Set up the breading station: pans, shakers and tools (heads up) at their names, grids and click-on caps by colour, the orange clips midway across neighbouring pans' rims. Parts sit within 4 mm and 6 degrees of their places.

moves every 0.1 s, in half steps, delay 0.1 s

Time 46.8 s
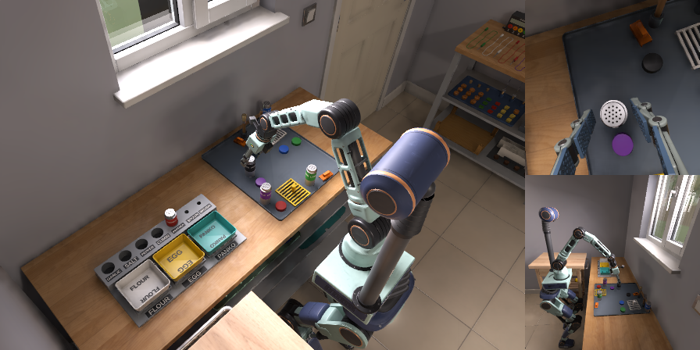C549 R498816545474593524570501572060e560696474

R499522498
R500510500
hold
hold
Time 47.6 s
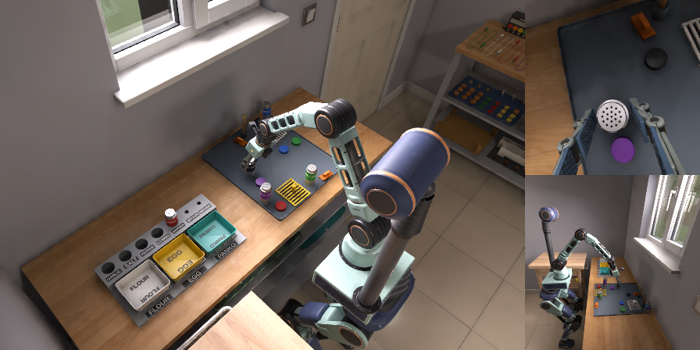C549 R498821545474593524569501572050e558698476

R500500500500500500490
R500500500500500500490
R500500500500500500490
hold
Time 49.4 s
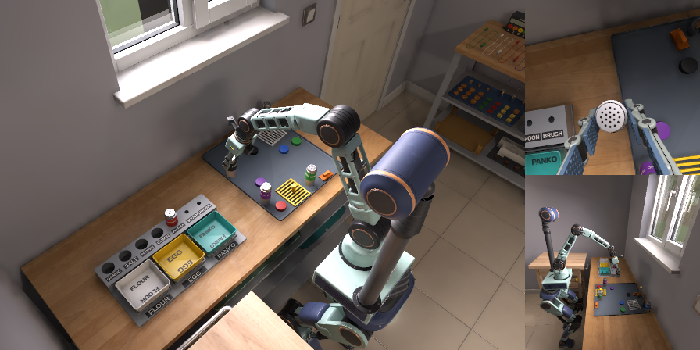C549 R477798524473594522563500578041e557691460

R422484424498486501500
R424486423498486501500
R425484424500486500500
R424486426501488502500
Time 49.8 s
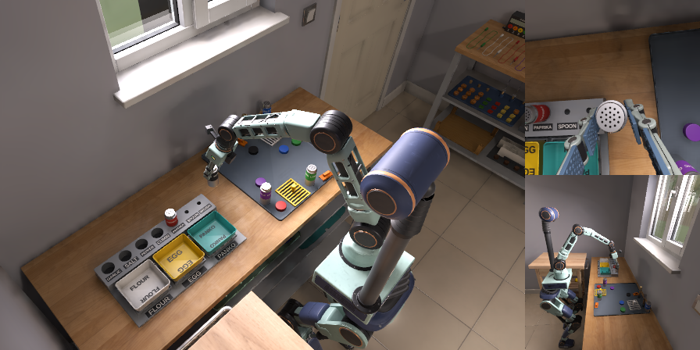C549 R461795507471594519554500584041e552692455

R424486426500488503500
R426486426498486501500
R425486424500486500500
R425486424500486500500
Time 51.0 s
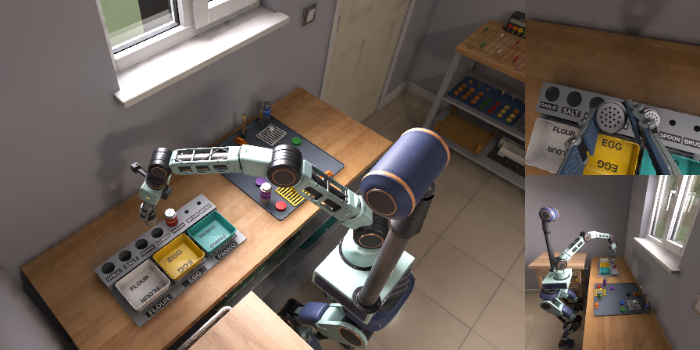C549 R411792458467594509528500596041e522715443

R465564467
R482554484
R493538495500498500500
R500518500500498500500
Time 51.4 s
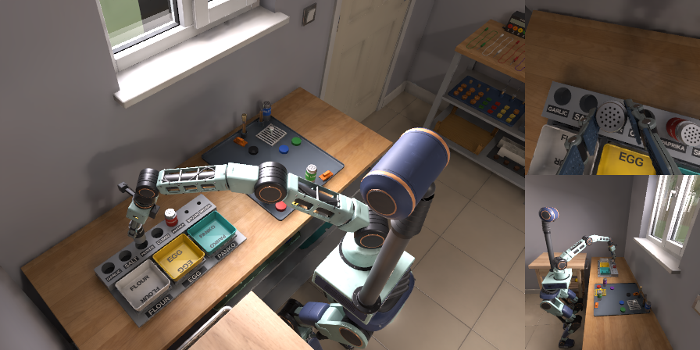C549 R403804450466594509526501597041e514727439

hold
hold
hold
hold
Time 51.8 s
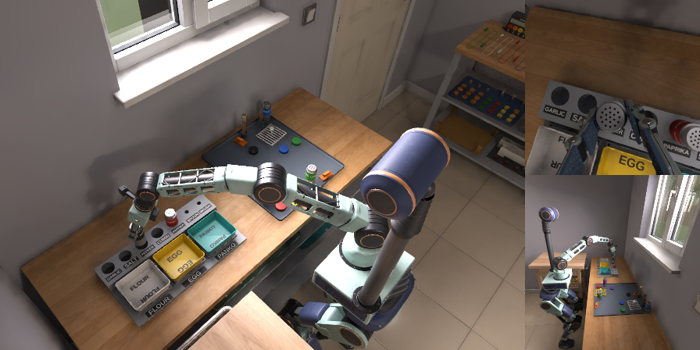C549 R403806450466594508525501597041e514728440

R502508499498500501500
R503518497
R502524499
R500526500
R500534500
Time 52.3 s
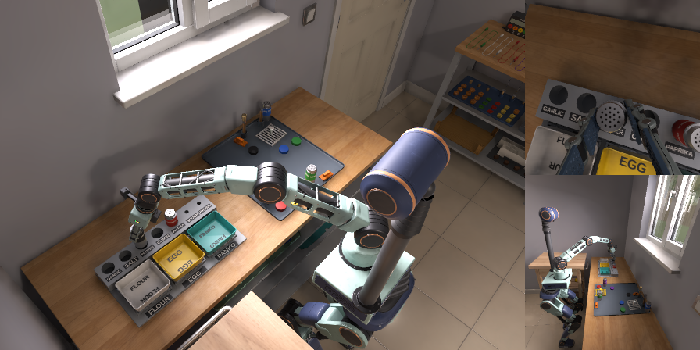C549 R403809449466594508525501597041e514728440

R500538500
R500536500
R500532500
R500518500
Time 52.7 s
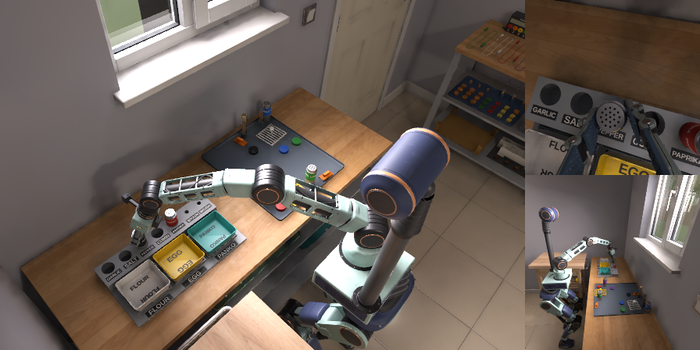C549 R403817449466594508525501597041e512730440

R500504500500500500512
hold
hold
hold
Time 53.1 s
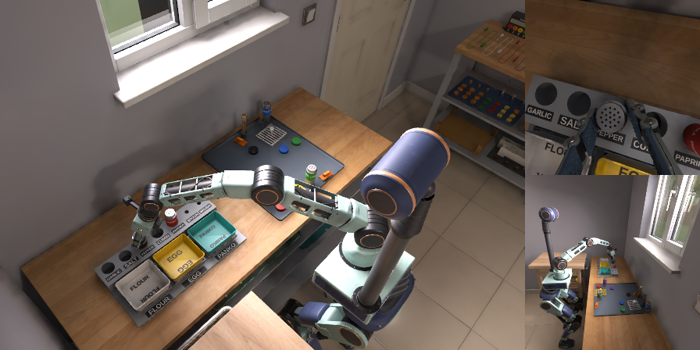C549 R403820449466594508525501597049e512731440

hold
hold
R502484499
R506466498
R509446498
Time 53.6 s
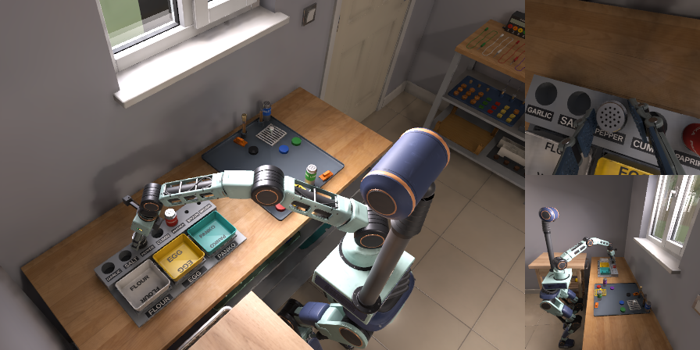C549 R403819449466594508525501597053e512730440

R513436500
R527430511
R546436524500498500500
R569450539500490503500
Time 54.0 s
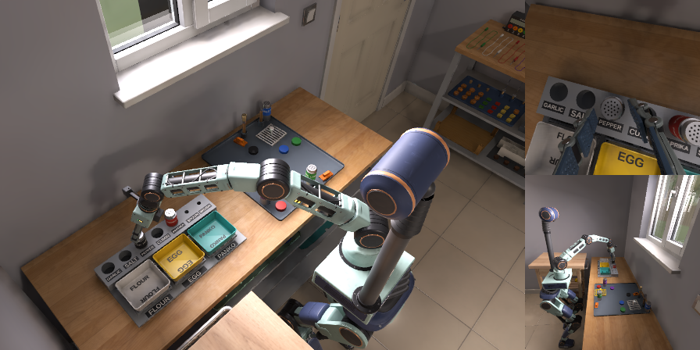C549 R405807449466594508525501597053e517722440

R587468550501482504500
R597482552502476506500
R597490552501474507500
R598496554501472507500
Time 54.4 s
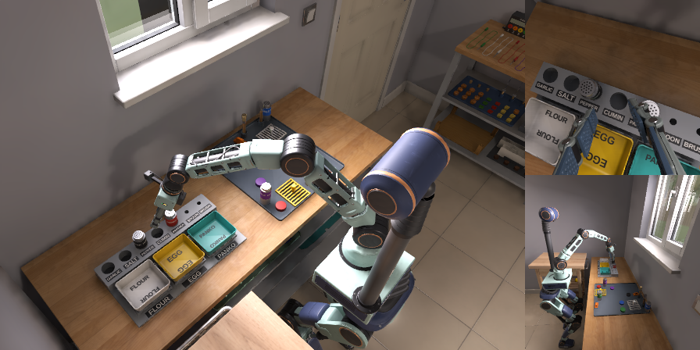C549 R424797460461592505514501599053e534703447

R598498554501472507507
R597500552501472507500
R598502554499470506500
R596502554498470507500
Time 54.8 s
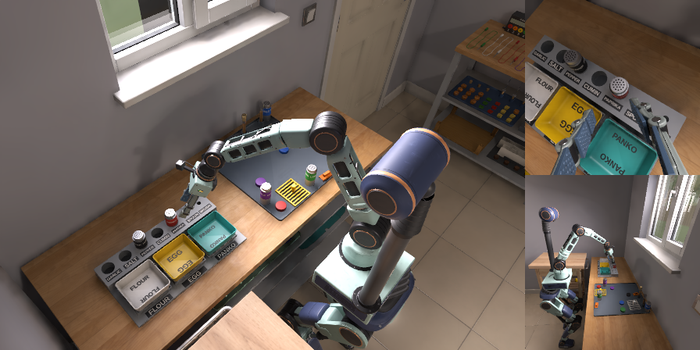C549 R445796471454589497493500600060e553692457

R594502552498472507500
R596502554498472507500
R596504554496470508500
R597504555496470508500
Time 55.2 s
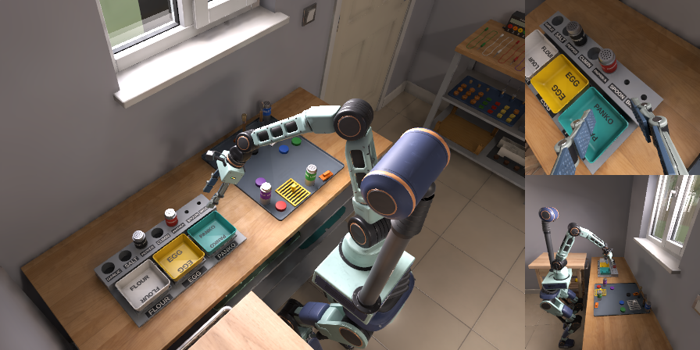C549 R466796483451586487473499596060e570689466

R598502554496472508500
R597504552495472507500
R596506554495472507500e545512536
R597512558495470507500
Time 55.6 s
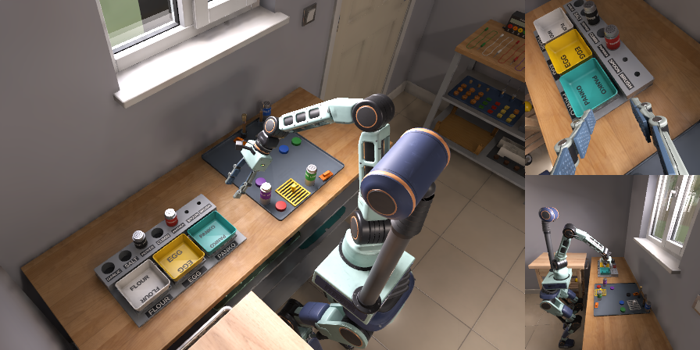C549 R487797494449582474453499588060e584689474

R594514555495472507500
R587522550495480504500
R571528540498488501500
R544530526
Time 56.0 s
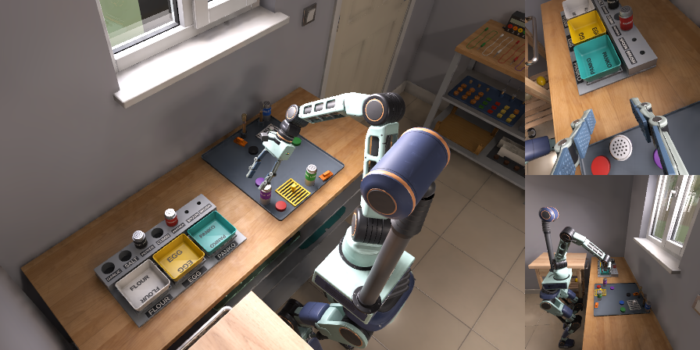C549 R507800506451579462438499578060e594694483

R524528514
R511518507
hold
hold
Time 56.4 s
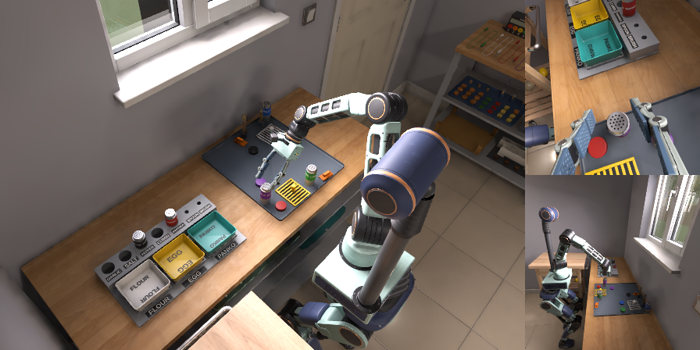C549 R514806510452579461436499577060e596696487

hold
R501510502
R503524503
R502540506
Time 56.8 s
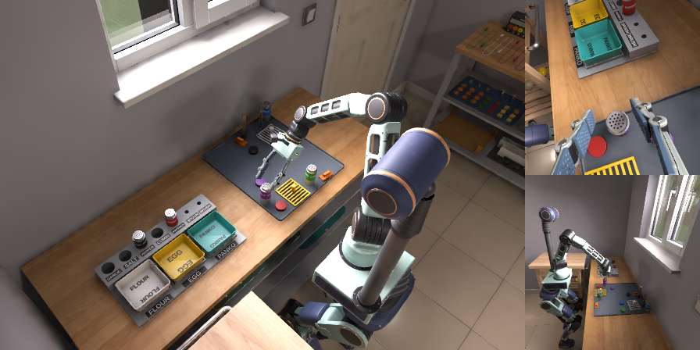C549 R514807510452579461436499577060e596697487

R501548504
R501548502
R500544500
R500534500
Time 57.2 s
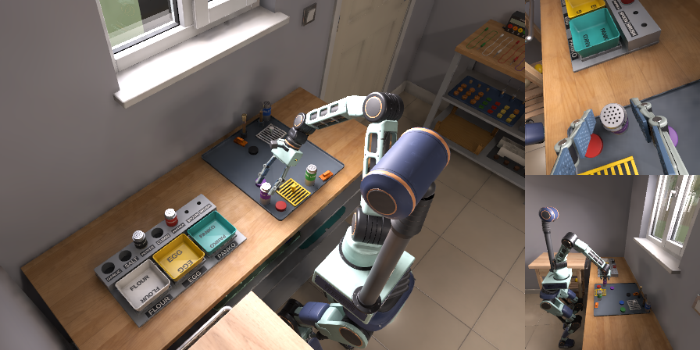C549 R515816511452579461436499577060e596702494

R500524500
hold
hold
R500500500500500500460
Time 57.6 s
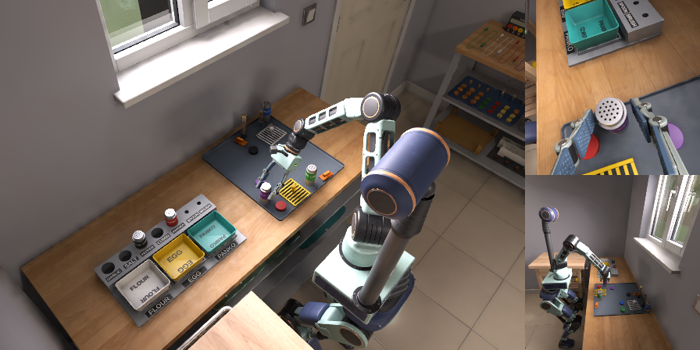C549 R515822511452579461436499577060e596705497

R500500500500500500460
R501500502500500500460
R500500500500500500460
R500500500500500500490
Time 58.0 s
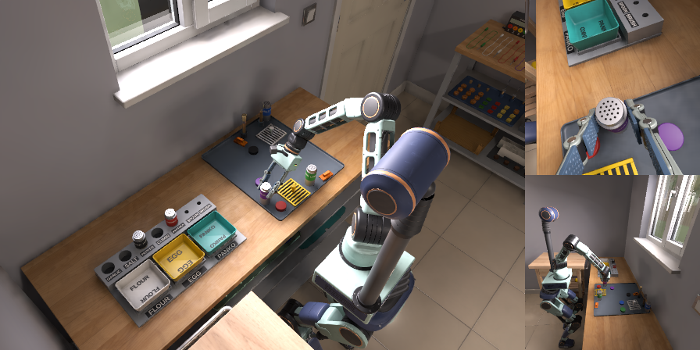C549 R515822511453579461436499577042e596705497

R500500500500500500490
R500500500500500500490
hold
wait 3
R503484500
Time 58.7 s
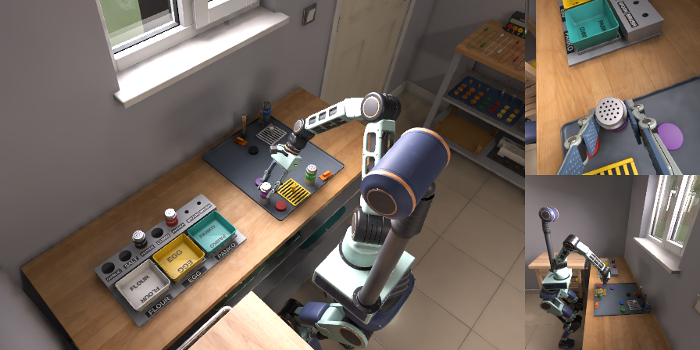C549 R515822511452579461436499577041e596705497

R504468499
R491450489
R469442479
R444446463500504500500
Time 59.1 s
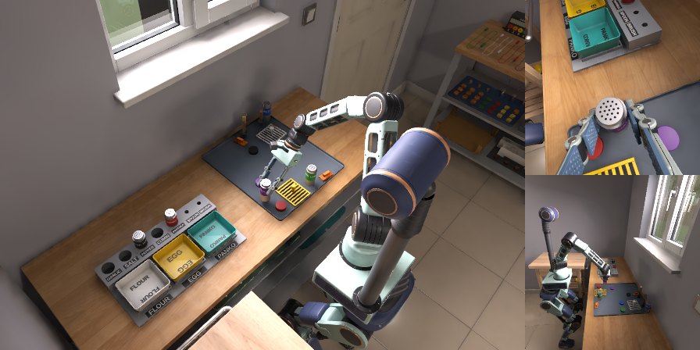C549 R514814509452579461436499577041e596701493

R422456453498508501500
R413464445498510501500
R413472445500514500500
R412476443500516500500
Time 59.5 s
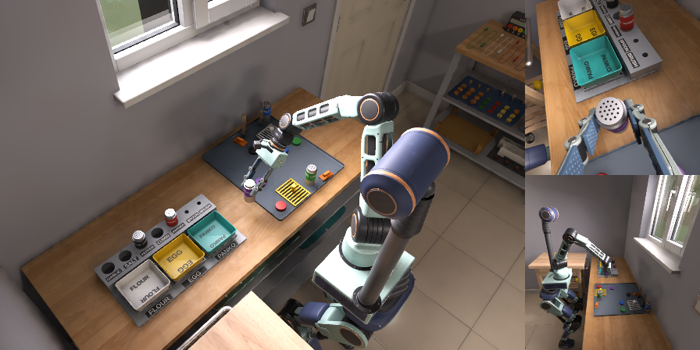C549 R497804499450579464441499581041e590695485

R409478443500516500500
R407482444500516503500
R410484444500516503500
R410484444500518500500
